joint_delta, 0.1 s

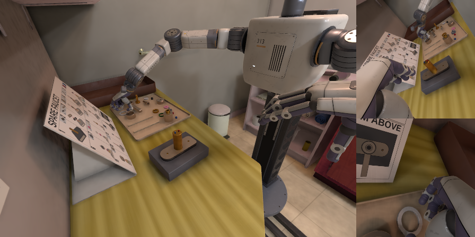R joints 93 52 -118 75 58 -53 82, 665 -456 869, 0 0 -100, 77 -64 0, 31, tips 15 15 107, 16 79 108, 6 44 74, -10 40 66, -22 39 60. L joints 57 74 -37 99 128 -78 -51, 480 310 1117, 8 -30 -95, -24 92 -31, 96, tips 15 12 123, 21 -106 124, 4 -106 125, -13 -107 122, -28 -104 102. Torso joints 691. Base. Camera 781 407 1314, -40 -74 -54, -86 51 -6

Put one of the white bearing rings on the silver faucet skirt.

R492498501497494507505499t500500500i500500500m500500500r500500500l500500500 L500500500499500500500500
